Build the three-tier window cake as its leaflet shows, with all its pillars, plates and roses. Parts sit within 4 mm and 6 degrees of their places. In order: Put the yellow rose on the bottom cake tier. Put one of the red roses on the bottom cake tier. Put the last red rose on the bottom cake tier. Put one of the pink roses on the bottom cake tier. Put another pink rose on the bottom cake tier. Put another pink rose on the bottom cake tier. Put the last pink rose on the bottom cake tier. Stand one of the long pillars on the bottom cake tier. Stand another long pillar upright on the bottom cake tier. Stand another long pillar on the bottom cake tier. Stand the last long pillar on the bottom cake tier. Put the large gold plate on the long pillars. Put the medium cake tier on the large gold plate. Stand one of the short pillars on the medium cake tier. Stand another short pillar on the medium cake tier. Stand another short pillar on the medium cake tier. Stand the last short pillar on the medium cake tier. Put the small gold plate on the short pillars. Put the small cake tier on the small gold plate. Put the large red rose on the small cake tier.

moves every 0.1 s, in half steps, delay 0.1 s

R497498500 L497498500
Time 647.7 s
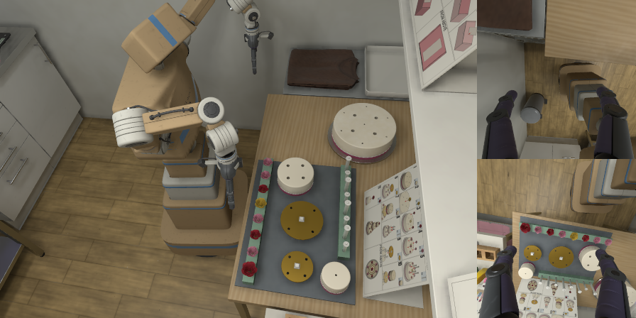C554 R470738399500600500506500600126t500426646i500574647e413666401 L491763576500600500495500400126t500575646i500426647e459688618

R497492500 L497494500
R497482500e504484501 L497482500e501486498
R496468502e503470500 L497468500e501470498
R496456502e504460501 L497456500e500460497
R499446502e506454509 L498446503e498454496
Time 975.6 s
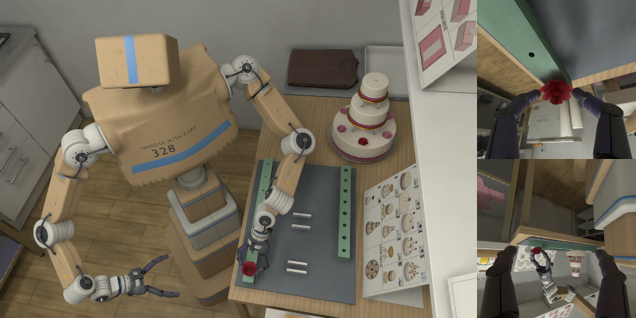C554 R404812354581550531464500593126t500426646i500574647e326746372 L476812358470585457581500442051t500533646i500466646e524736434

hold
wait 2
L500486503
L500466503
L502444504
L505428506500498500500
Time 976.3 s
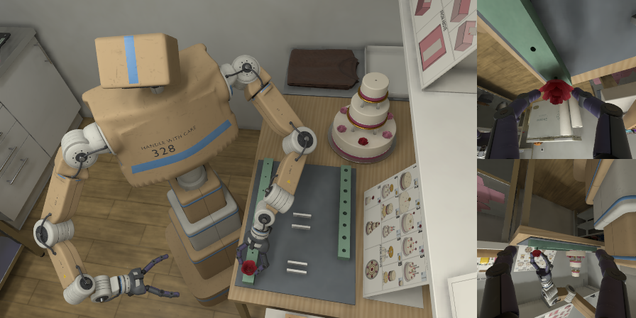C554 R404812354581550531464500593126t500426646i500574647e326746372 L476805358470585457581500442050t500533646i500466646e526734434

L516416515500494500500e531458498
L534412528500488500500
L553420543502482501500
L566432555502478501500
L574444561502478501500
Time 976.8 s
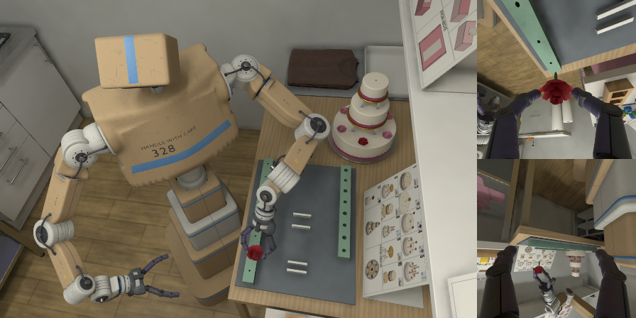C554 R404812354581550531464500593126t500426646i500574647e326746372 L488783368477585452589499455050t500533646i500466646e538725441

L581454566500476500500
L581460569500476500500
L579462567502478501500
L578462569503478500500
L577462571503478500500
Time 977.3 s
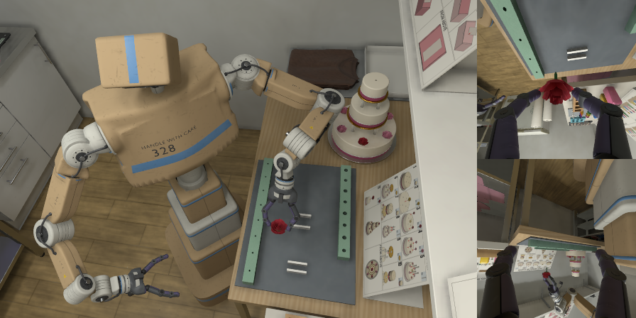C554 R404812354581550531464500593126t500426646i500574647e326746372 L508774384487585448596499473050t500533646i500466646e551717461

L577464571502476501500
L576464572502476501500
L575462574500478500500
L573462575500478500500
L572462574502478501500
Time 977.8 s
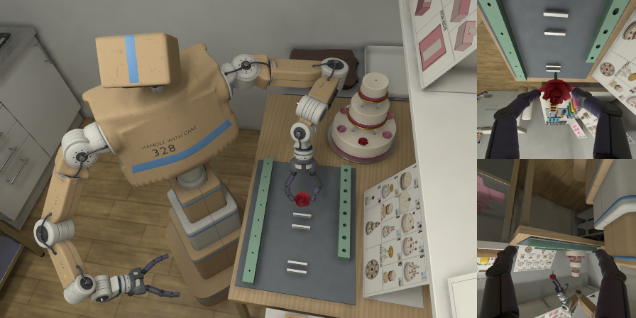C554 R404812354581550531464500593126t500426646i500574647e326746372 L529764403498585447600499495050t500533646i500466646e556706487

L569462575502476501500
L566462575500476500500
L568462576500478500500
L567462578500478500500
L565462579500476500500
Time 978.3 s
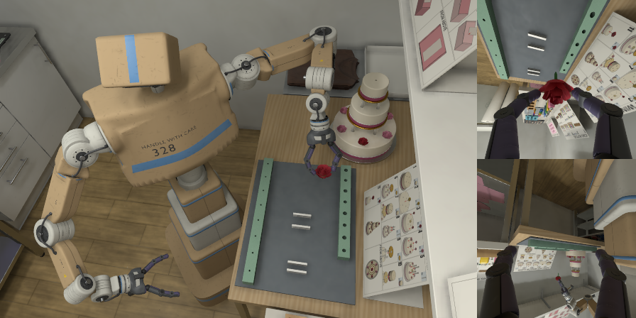C554 R404812354581550531464500593126t500426646i500574647e326746372 L548754424509585448599500517050t500533646i500466646e549693513

L563462580501478498500e455472569
L564460581501478498500e452476567
L561462581500476500500e451478558
L562462584500476500500
L559462585500476500500
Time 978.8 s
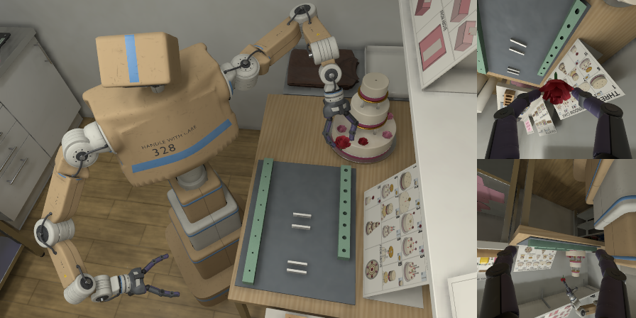C554 R404812354581550531464500593126t500426646i500574647e326746372 L568743448521585451592500540050t500533646i500466646e535686531

L557462583500476500500
L556462585500476500500
L556462585501478498500
L554462588501476498500
L553460590500476500500e479488512
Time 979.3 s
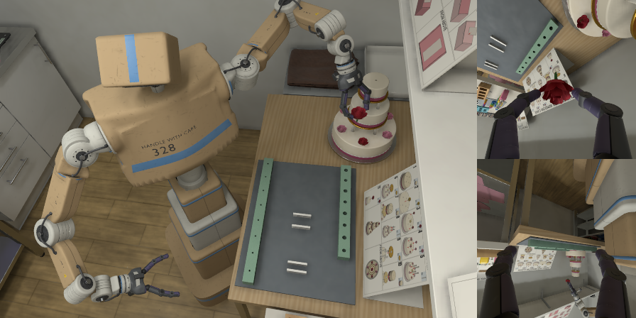C554 R404812354581550531464500593126t500426646i500574647e326746372 L582735469530585456582500557050t500533646i500466646e524681539

L551460589500476500500e480478507
L549464587501476498500e480462500
L550462590501476498500e482460497
L550462590501476498500e492470494
L547470588501478498500
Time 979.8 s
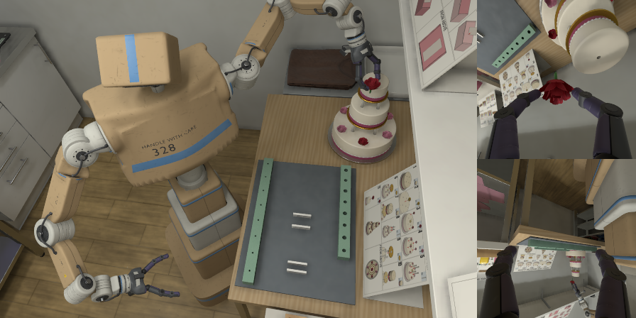C554 R404812354581550531464500593126t500426646i500574647e326746372 L596725493539585464568500573050t500533646i500466646e520673539

L543482580501484498500
L532496564501490498500
L515514534
L505518514
hold
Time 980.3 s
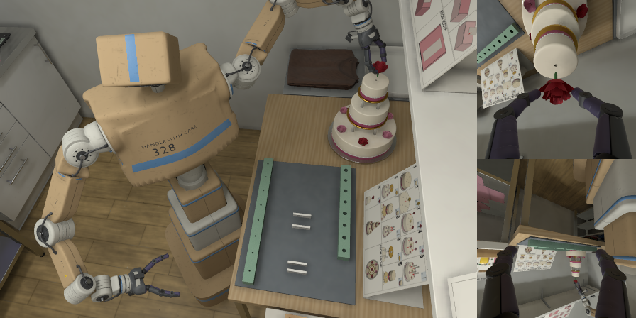C554 R405812354581550531464500593126t500426646i500574647e326746372 L604726507542585467562500578050t500533646i500466646e521672538

L497498500
hold
hold
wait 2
L494498501
hold
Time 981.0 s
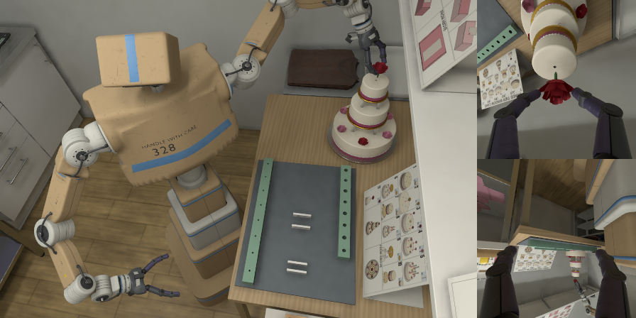C554 R404812354581550531464500593126t500426646i500574647e326746372 L604726506542585467562500578050t500533646i500466646e521672538

hold
L497496500
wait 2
L497504500502500501500
L496512502500500503500
L498516503
L499516502
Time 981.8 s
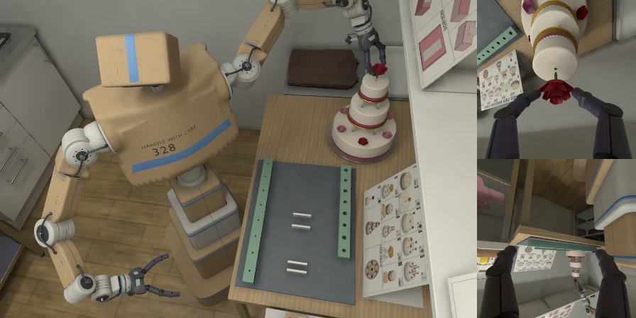C554 R404812354581550531464500593126t500426646i500574647e326746372 L603728506541585467562500578050t500533646i500466646e521673538

L497520500
L497524500
L497524500
L497524500
L496514502
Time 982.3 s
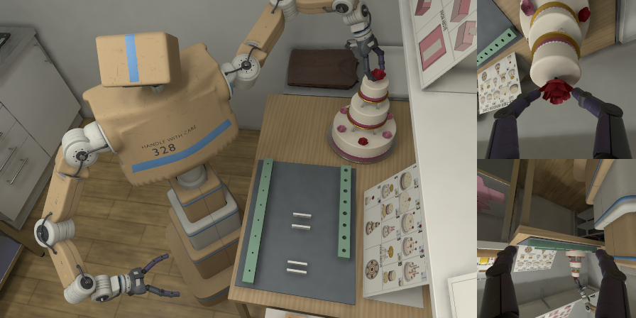C554 R404812354581550531464500593126t500426646i500574647e326746372 L604735506541585467562500578050t500533646i500466646e521677540

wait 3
Lt500491498i500514497
L499496502t500497500i500505500
Lt500501500i500499500
Lt500503500i500497500
Lt500505500i500495500
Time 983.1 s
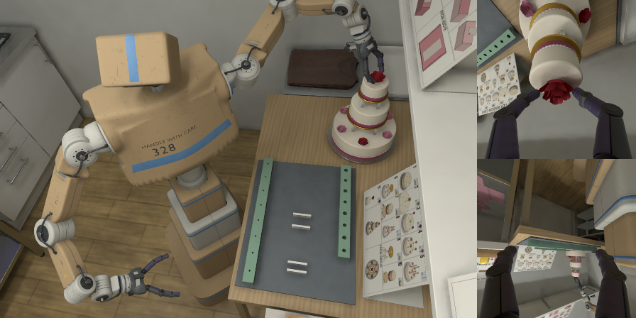C554 R404812354581550531464500593126t500426646i500574647e326746372 L604736506541585467562500578055t500535646i500464647e521677540

L496494502t500517500i500483500
L496480502t500514500i500486500
L494468505500502500500i500491500
L482464517500510500500
L470466533500518500500
